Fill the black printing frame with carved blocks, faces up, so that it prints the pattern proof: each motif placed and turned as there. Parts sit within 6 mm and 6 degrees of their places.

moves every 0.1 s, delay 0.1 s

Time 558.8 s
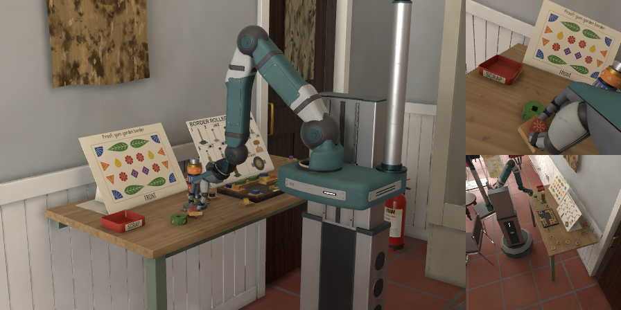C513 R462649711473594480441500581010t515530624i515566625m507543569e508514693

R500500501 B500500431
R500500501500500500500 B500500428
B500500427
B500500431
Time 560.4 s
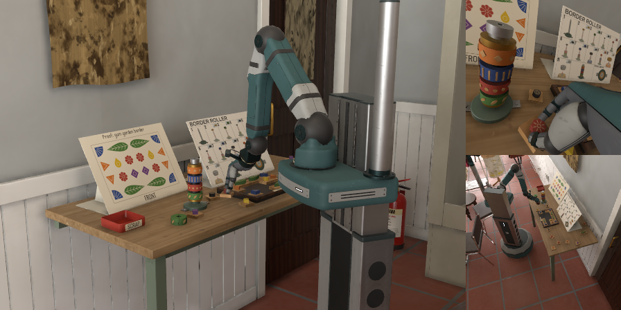C513 R489649762466594496488500599010t515530624i515566625m507543569e524515720

R513499550500509500500
R517500555500510500500
R521500556500510500500
R525500555501510500500
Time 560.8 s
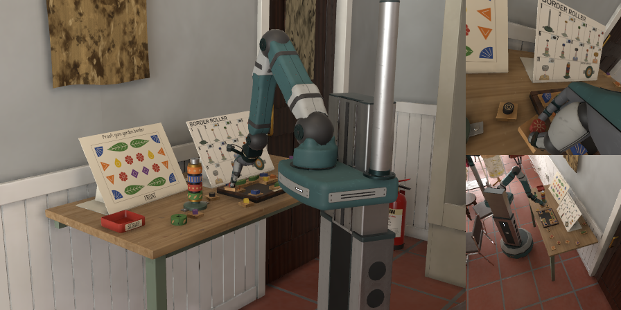C513 R495649782466594499500501600010t515530624i515566625m507543569e528517725

R529499553501509500500
R531499552501509500500
R534500550500509500500
R536500548500509500500
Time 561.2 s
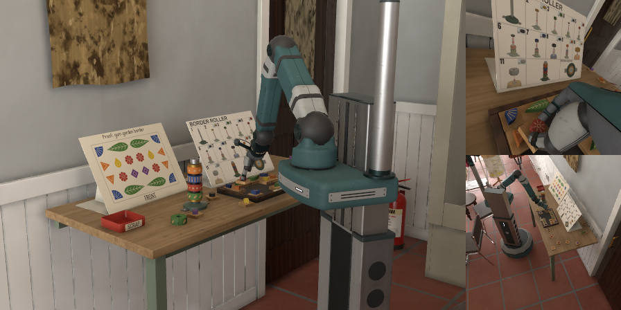C513 R506649805466594504514500599010t515530624i515566625m507543569e534522733

R535500543501508500500
R533500537501507500500
R527500528501506500500
R519499519501504500500
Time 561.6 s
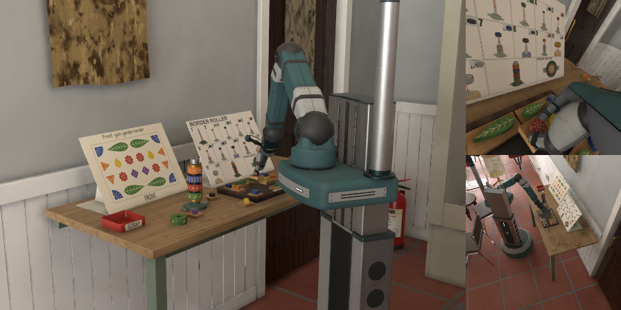C513 R520649822467594508526500597010t515530624i515566625m507543569e541528739

R511499509
hold
hold
R501500500500500500500
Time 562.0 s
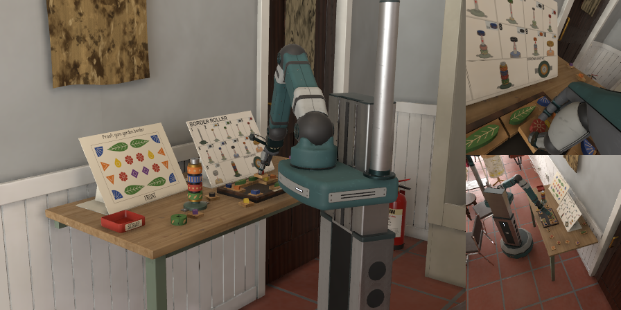C513 R524649826467594510528500596010t515530624i515566625m507543569e544529741

R500501500
R497506497500501502500
R495510495501502503500
R496512496501502502500
